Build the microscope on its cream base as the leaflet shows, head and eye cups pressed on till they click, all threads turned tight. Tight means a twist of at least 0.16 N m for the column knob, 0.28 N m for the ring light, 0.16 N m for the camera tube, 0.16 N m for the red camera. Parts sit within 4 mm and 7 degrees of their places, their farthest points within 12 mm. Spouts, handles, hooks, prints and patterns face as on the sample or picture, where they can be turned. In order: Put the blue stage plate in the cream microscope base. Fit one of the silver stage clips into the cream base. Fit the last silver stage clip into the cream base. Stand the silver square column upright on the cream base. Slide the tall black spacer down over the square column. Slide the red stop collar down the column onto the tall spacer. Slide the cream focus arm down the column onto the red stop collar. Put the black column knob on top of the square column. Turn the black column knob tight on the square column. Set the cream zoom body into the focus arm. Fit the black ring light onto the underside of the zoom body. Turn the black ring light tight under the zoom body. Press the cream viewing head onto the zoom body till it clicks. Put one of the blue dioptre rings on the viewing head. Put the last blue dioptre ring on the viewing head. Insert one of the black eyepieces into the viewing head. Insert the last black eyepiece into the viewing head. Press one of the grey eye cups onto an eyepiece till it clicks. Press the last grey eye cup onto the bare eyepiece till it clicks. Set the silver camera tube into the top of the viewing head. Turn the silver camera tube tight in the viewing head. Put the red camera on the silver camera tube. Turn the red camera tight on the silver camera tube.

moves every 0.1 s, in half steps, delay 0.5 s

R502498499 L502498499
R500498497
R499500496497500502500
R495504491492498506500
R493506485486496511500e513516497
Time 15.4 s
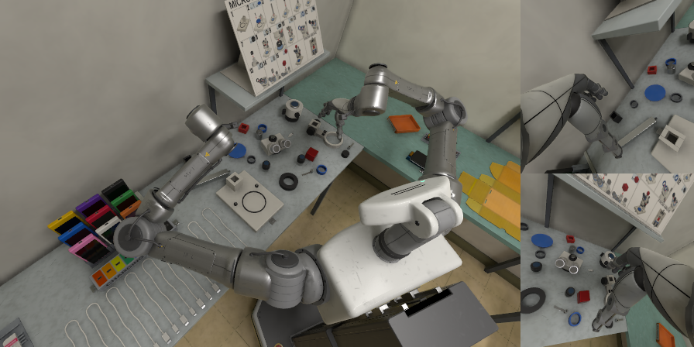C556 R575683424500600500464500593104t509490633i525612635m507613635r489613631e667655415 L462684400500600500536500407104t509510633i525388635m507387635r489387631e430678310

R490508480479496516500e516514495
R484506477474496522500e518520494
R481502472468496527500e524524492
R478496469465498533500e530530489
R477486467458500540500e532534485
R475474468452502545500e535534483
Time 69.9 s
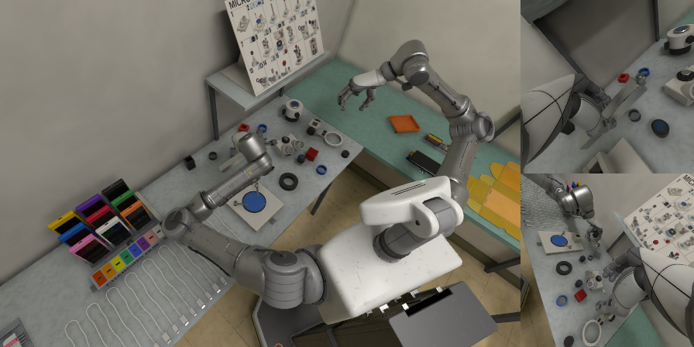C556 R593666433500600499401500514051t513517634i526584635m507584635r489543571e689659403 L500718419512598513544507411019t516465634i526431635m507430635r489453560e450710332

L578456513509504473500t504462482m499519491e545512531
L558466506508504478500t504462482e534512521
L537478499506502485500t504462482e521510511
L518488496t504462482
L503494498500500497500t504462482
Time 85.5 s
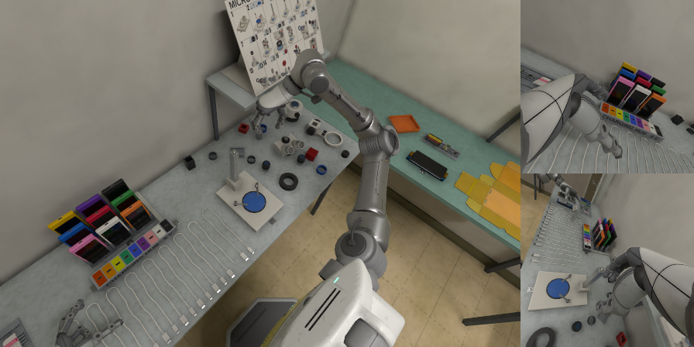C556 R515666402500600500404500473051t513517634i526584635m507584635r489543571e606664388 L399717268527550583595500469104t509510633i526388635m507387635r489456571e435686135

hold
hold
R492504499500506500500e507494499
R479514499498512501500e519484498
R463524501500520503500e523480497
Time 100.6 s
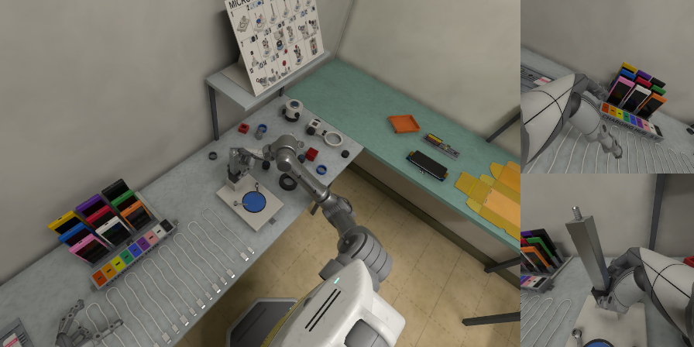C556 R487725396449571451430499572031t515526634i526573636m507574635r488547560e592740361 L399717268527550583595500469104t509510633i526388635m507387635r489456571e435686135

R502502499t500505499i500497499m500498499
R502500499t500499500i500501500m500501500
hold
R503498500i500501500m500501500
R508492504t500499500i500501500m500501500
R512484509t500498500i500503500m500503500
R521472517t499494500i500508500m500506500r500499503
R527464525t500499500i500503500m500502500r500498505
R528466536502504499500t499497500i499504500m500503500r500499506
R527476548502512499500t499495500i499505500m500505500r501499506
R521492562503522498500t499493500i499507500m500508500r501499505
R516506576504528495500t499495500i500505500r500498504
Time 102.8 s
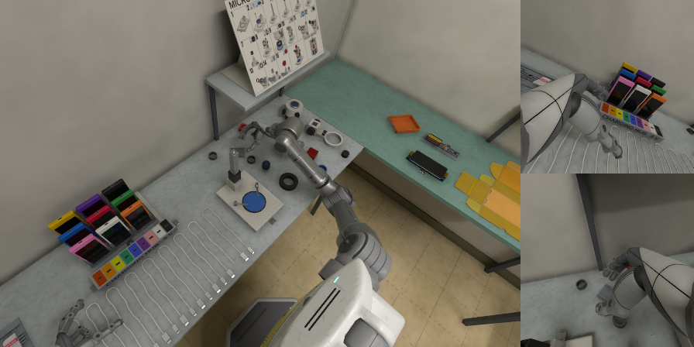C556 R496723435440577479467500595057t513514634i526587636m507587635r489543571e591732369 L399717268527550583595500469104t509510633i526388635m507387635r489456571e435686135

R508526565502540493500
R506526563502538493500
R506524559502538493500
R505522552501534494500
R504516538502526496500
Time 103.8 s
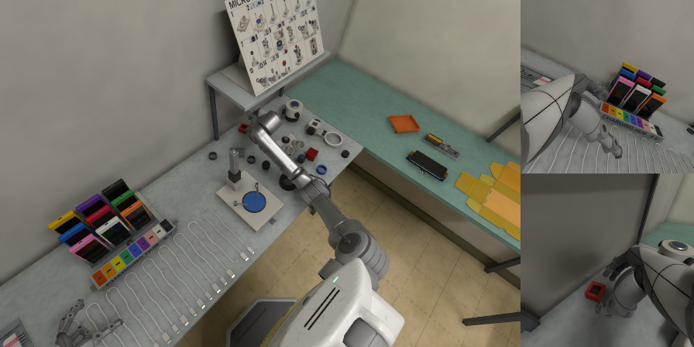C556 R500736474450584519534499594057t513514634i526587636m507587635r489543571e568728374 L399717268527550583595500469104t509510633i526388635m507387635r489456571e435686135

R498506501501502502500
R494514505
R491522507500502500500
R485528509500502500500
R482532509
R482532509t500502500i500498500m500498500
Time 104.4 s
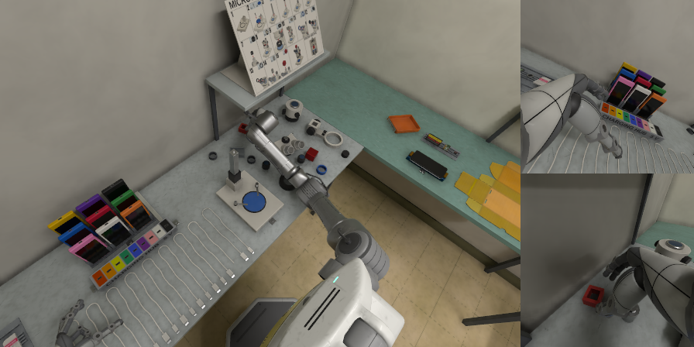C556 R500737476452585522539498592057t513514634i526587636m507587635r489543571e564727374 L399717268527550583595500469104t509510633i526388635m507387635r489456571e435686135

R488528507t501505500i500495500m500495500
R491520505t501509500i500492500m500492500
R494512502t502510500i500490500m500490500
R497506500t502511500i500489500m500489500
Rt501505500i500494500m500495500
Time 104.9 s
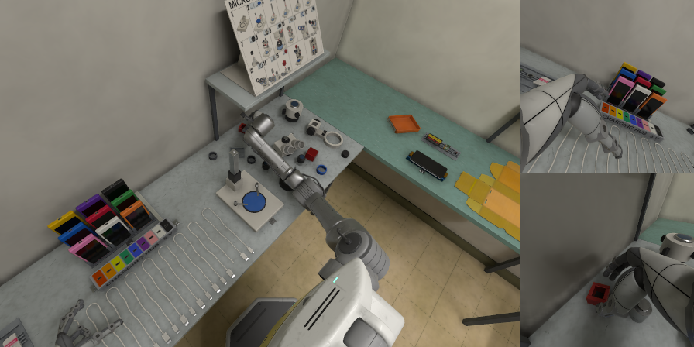C556 R496744478452585523540498591057t513514634i526587636m507587635r489543571e560727374 L399717268527550583595500469104t509510633i526388635m507387635r489456571e435686135

Rt500503499i500498499m500499499
Rt501512497i499495498m499496498r500500497
Rt502520495i499491497m499493497
Rt502520495m499492497r500500497
Rt502520495i499489497m500490497r500500497
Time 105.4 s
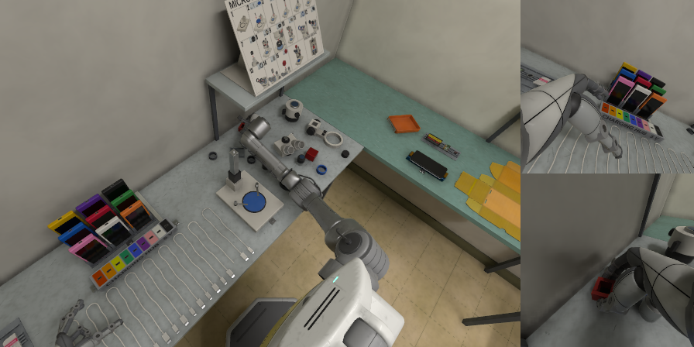C556 R494749480452585523540498591039t514523634i526577636m507578636r489543571e557727373 L399717268527550583595500469104t509510633i526388635m507387635r489456571e435686135

R501498502t501520496i498489498r500500497
R501492502t501519496r500500497
R502484499t501520496r500501497
R502464496503500500500t501520495r500501497
R502446493506496501500t501520495r500501497
R505430486510490500500t501520495r500501497
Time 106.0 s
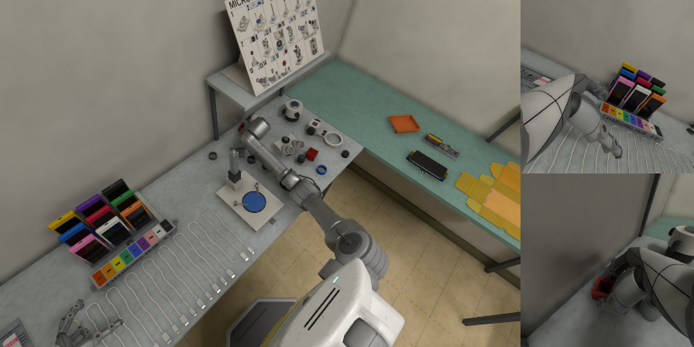C556 R494749480452585523540498591037t514524634i526577635m507577635r489543568e557727373 L399717268527550583595500469104t509510633i526388635m507387635r489456571e435686135

R504424479514482499500t501520495r500501498
R504428469517476499500t501520495r500501499e548506503
R506440459518470501500t501520495r500501499
R506458449511464501500t501520495
R506476442506462501500t501520495
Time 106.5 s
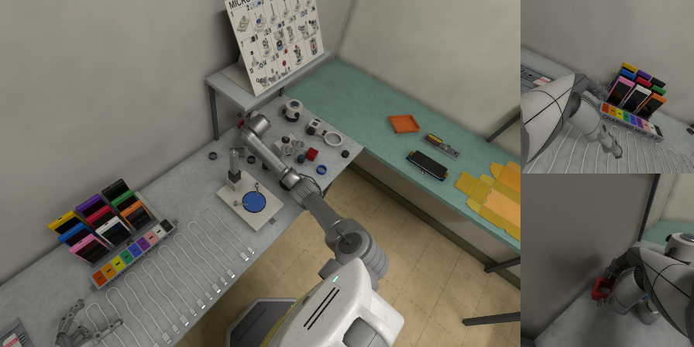C556 R493742480452584524539496592037t514524634i525576635m507577635r489545563e558726374 L399717268527550583595500469104t509510633i526388635m507387635r489456571e435686135

R505494435499462498500t501520495
R503510429494464495500t501520495
R501520423491464492500t501520495
R499524414490466487500t501520495
R496520407492470486500t501520495
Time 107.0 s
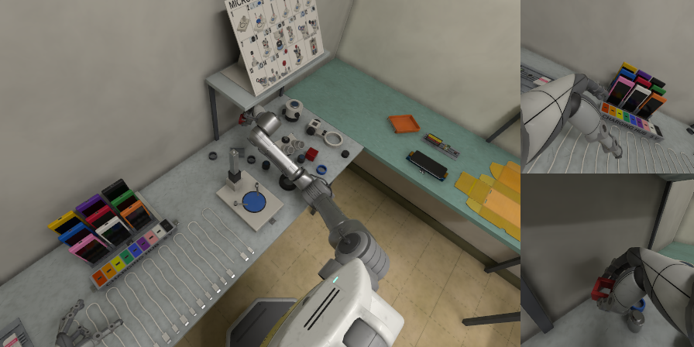C556 R494726470446581524517483597037t514524634i525576635m507577635r489546560e571729374 L399717268527550583595500469104t509510633i526388635m507387635r489456571e435686135

R491510403495472484500t501520495e530498497
R485490403501478484500t501520495e520494500
R483466407506486488500t501520495
R484442418512492493500t501520495
R483424430516496498500t501520495
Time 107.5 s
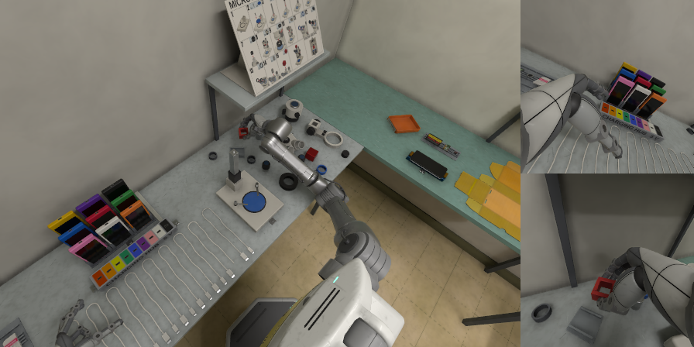C556 R494729450447585503484486598037t514524634i525576635m507577635r489546560e585731371 L399717268527550583595500469104t509510633i526388635m507387635r489456571e435686135

R485412441516498501500t501520495
R485404451515498503500t501520495
R488400459512496506500t501520495
R489400460509492508500t501520495
R493400462505488509500t501520495
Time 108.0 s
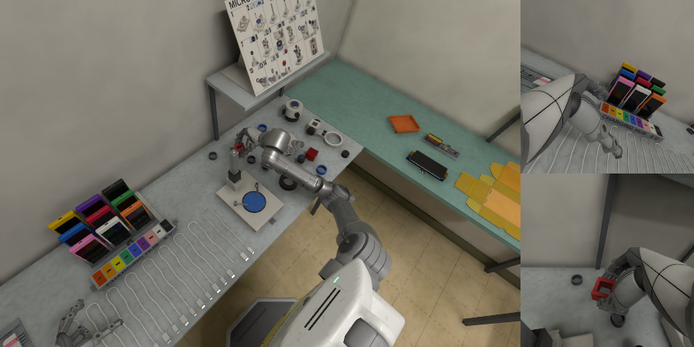C556 R491723425457590499467485593037t514524634i525576635m507577635r489546560e589730371 L399717268527550583595500469104t509510633i526388635m507387635r489456571e435686135

R495404464499484508500t500520495
R497418464489478506500t500520495e482452529
R500436464482474504500t500520495i499489498
R504456469480472500500t500520495
R505474474478472497500t500520495
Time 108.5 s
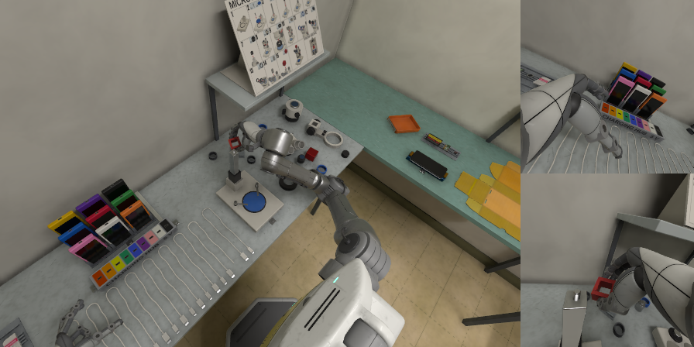C556 R487701413454589510466472590037t514524634i525576635m507577635r489546560e582723377 L399717268527550583595500469104t509510633i526388635m507387635r489456571e435686135

R506490478475472494500t500520495
R505502481475474491500t500520495
R505510484479478493500t500520495
R505514486485484494500t500520495e511490504
R504516492492490496500t500520495e524488504
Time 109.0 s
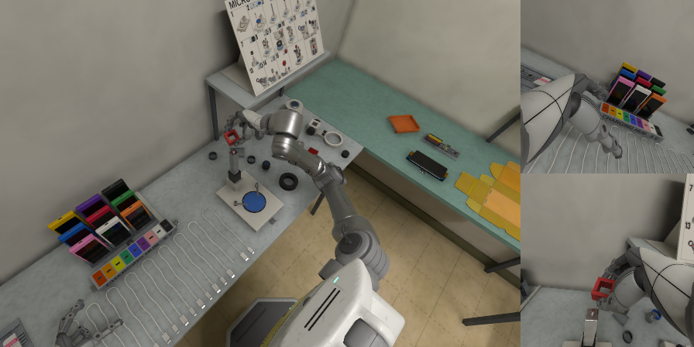C556 R485680403449586495451476584037t514524634i525576636m507577635r489546560e578712384 L399717268527550583595500469104t509510633i526388635m507387635r489456571e435686135

R505512496496496498500t500520495e520492502
R504506499t500520495e510498500
Rt500520495e503500500
Rt500520495
Rt500520495
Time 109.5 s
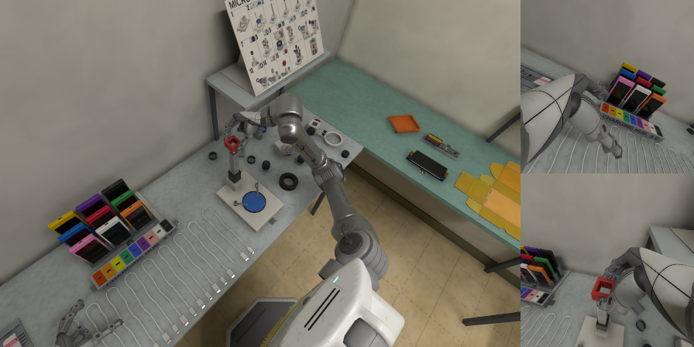C556 R486680396460585465431497572037t514524634i526576636m507577635r489546560e577709385 L399717268527550583595500469104t509510633i526388635m507387635r489456571e435686135

Rt500520495
R504504499498500501500t500520495
R504510499500498503500t500520495
R503514498500498503500t500520495
R503518498498500504500t500520495
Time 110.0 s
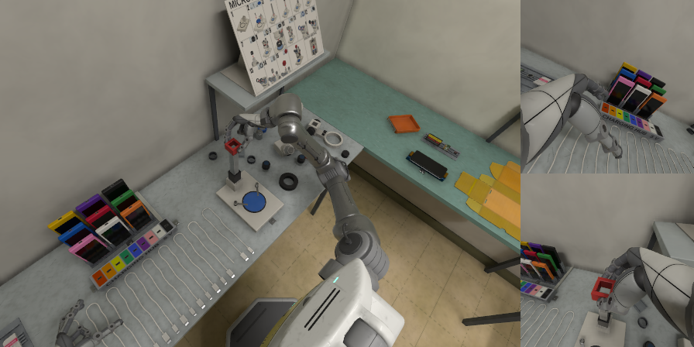C556 R486682395462584463430499571037t514524634i526576636m507577635r489546560e580708386 L399717268527550583595500469104t509510633i526388635m507387635r489456571e435686135

R503518498t500520495
R504514499t500520495
R503510498500498500500t500520495
R502510499t500520495m499491498
R502508499t500520495
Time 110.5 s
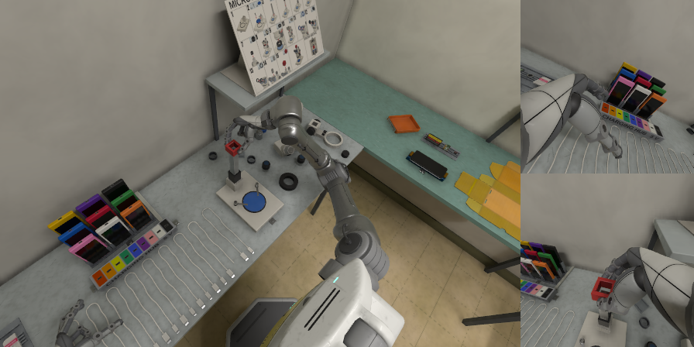C556 R486684395460584462429499570037t514524634i526576636m507577635r489546560e581710385 L399717268527550583595500469104t509510633i526388635m507387635r489456571e435686135

Rt500520495
Rt500520495m500491497
Rt500520495
Rt500520495
Rt500520495
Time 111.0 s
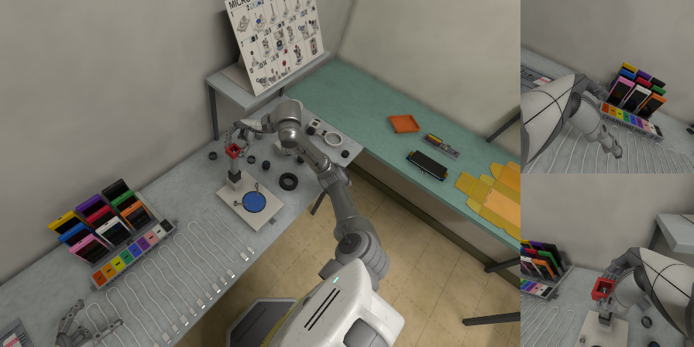C556 R487688395460583461429498570037t514524634i526576636m507577635r489546560e583713383 L399717268527550583595500469104t509510633i526388635m507387635r489456571e435686135

R503500500t500520495
R503508500t500520495
R503520498t499520495
R503534498t499520495
R503548500t499520495
R503558500t499520495
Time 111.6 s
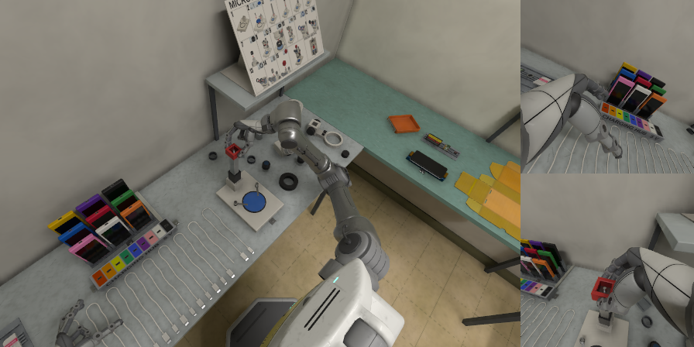C556 R487688395460583461429498570037t514524634i526576636m507577635r489546560e583714383 L399717268527550583595500469104t509510633i526388635m507387635r489456571e435686135

R503562500t499520495
R502562499t499520495
R502560499t499520495
R502552499t499520495
R502542499t499520495e504530476
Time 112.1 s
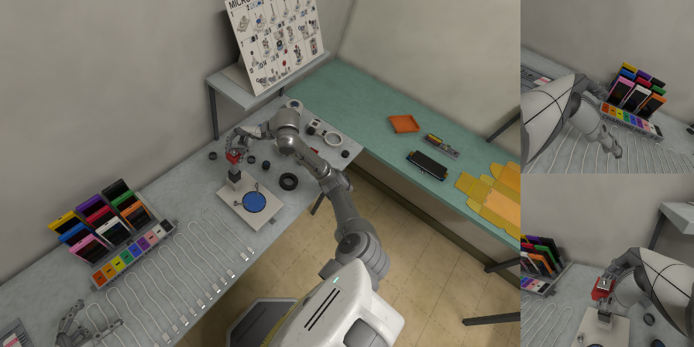C556 R487697395460583461429498570037t514524634i526576636m507577635r489546560e585718380 L399717268527550583595500469104t509510633i526388635m507387635r489456571e435686135

R502530499t499520495
R502518499t499520495
R504510499t499520495
R504504499t499520495
R502504499t499520495
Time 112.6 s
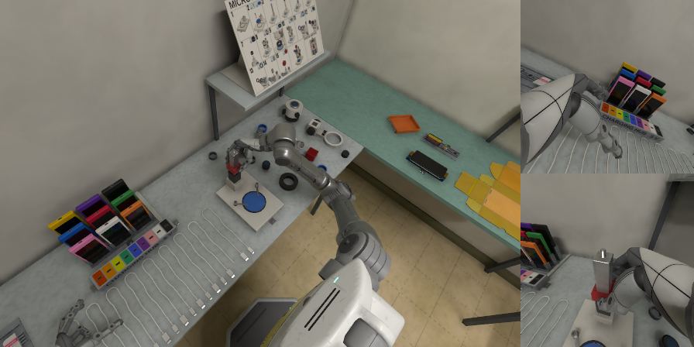C556 R487713395460583461429498570037t514523634i526576636m507576635r489546560e590728373 L399717268527550583595500469104t509510633i526388635m507387635r489456571e435686135

Rt499520495
Rt499520495
Rt499520495
Rt499520495
Rt499520495
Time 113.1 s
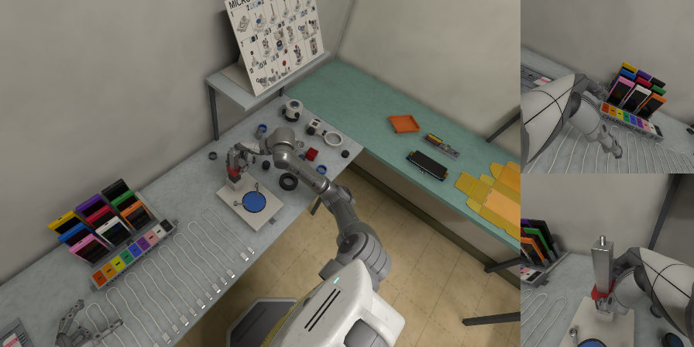C556 R487717395460583461429498570037t514524634i526576636m507577635r489546560e590731370 L399717268527550583595500469104t509510633i526388635m507387635r489456571e435686135

Rt499520495
Rt499520495 Li498500500m500507500
Rt499520495 Li495500500m499528494
Rt499520495 Li493500500m499554474
Rt499520495 Li493500500m500555451
Rt499520495 Lm501533458
Rt499520495 Lm501511477
Rt499520495 Lm501502492
Rt499520495 Lm500501494
Rt499515497i499492498m500494498
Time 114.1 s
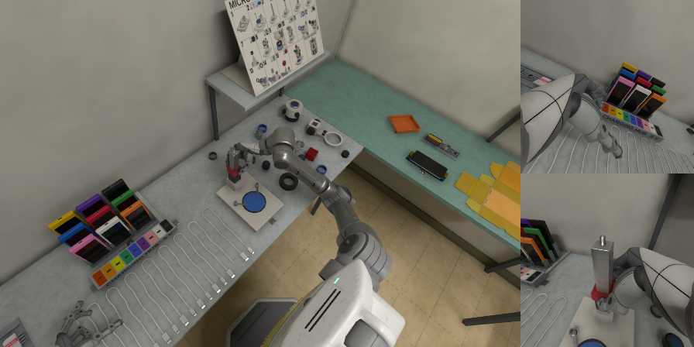C556 R487717395460583461429498570037t514523634i526576636m507576635r489546560e590731370 L399717268527550583595500469091t509510633i521387635m506419627r489456571e435686135

R502502499t500505499i500497499m500498499 Lm500500497
R502500499t500499500i500501500m500501500
hold
R503498500i500501500m500501500
R507492502t500499500i500501500m500501500
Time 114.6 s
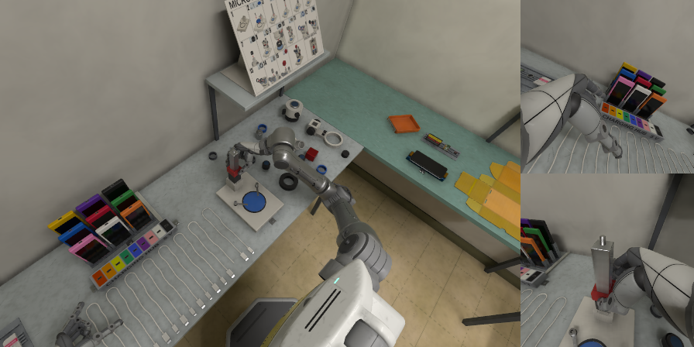C556 R487717395460583461429498570037t514523634i526576636m507576635r489546560e590731370 L399717268527550583595500469073t509510633i517389635m507453582r489456571e435686135

R511482507t500498500i500503500m500503500
R517470512t499494500i500508500m500506500r500499503
R522464518502496499500t500498500i500503500m500502500r500499506
R526472520508488497500t500498500i500503500m500502500r500498508
R529484521511482494500r500498507
R531496517514476492500r500499505
R534506514517470489500
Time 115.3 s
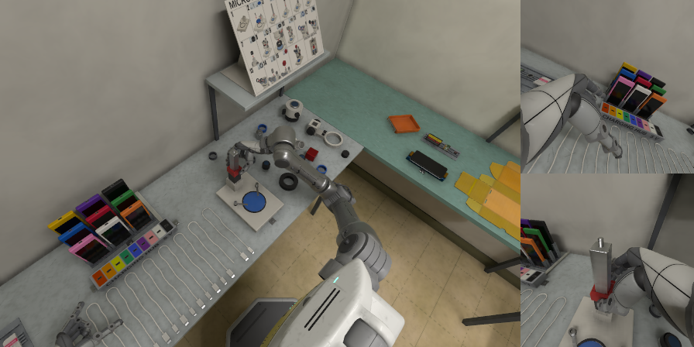C556 R487716396460583461429499570042t514521634i526579636m507579635r489546560e590730371 L399717268527550583595500469073t509510633i517389635m507453580r489456571e435686135

R539512510517468489500
R544512504518468491500r500500501
R548512500519468492500i500499499
R553512497519468492500t500501500
R559514494518468494500e534494491
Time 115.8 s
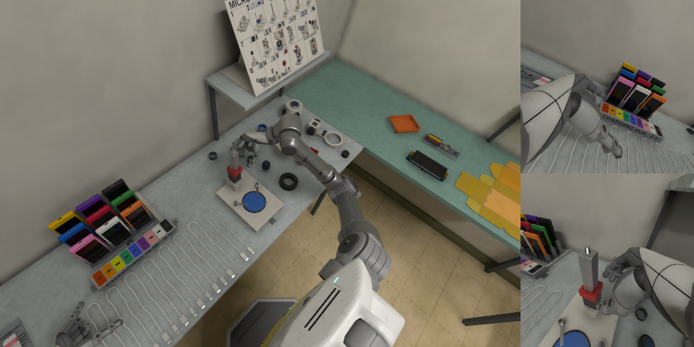C556 R494710401467586462422497562050t513517634i526584636m507583635r489544569e594722376 L399717268527550583595500469073t509510633i517389635m507453580r489456571e435686135

R562514492519468495500
R564516491519468495500
R565516492519468495500
R563514496520468497500
R560514499520468500500
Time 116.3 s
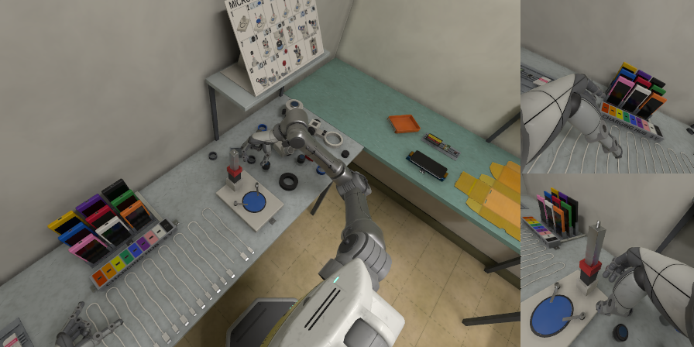C556 R507714403486595472406496533050t513517634i526583635m507583635r489544571e603717376 L399717268527550583595500469073t509510633i517389635m507453580r489456571e435686135

R558514500520468500500
R557516501518468501500
R554516501520468502500 L502498499
R556516500520468502500
R559516497518468504500e528512471
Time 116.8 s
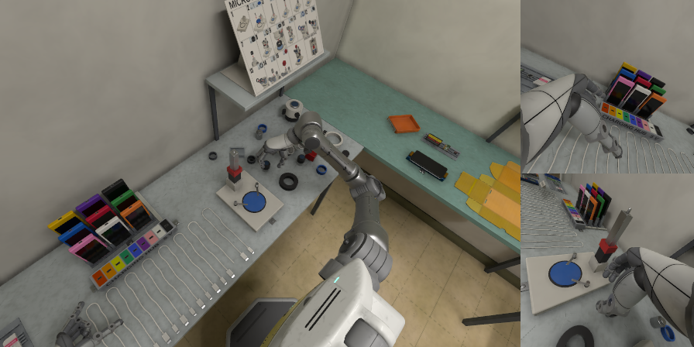C556 R524719402495599488400496503049t513518634i526583635m507583635r489544571e615716372 L400717268527550583595500469073t509510633i517389635m507453580r489456571e435686135

R560514496519468505500
R559514494518470506500
R556514494515472506500
R543512494511478504500
R529508495507486502500
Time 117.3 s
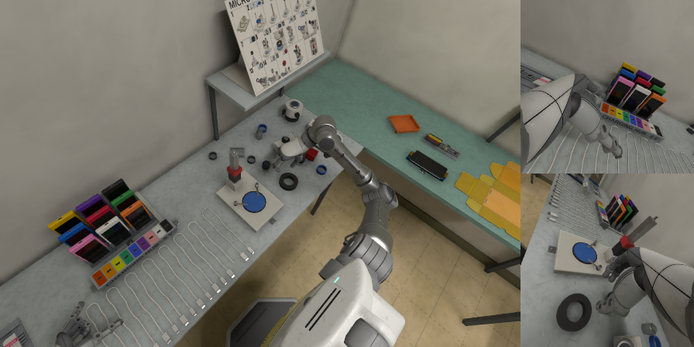C556 R539723403494600506404496472049t513518634i526583635m507583635r489544571e625717365 L399717269527550583595500469073t509510633i517389635m507453580r489456571e435686135

R514502499504494502500
hold
hold
hold
B499498501
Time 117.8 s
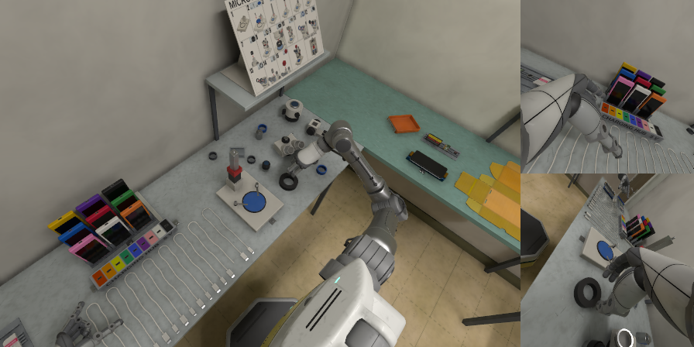C556 R554727402485597519415496447049t513518634i526583635m507583635r489544571e633720355 L400717268527550583595500469073t509510633i517389635m507453580r489456571e435686135

B497494503
B495486507
R504500499500500500500 B492478510
B489471514
B487465517
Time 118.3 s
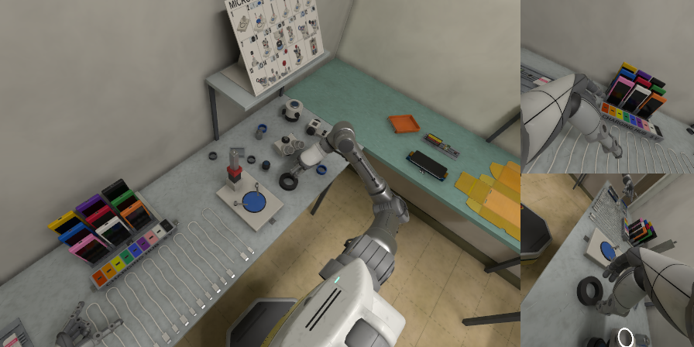C556 R555728402483597520417497445049t513518634i526583635m507583635r489544571e634721354 L399717269527550583595500469073t509510633i517389635m507453580r489456571e435686135

B485458520
B483452522
B481447525
B480443527
B479439529
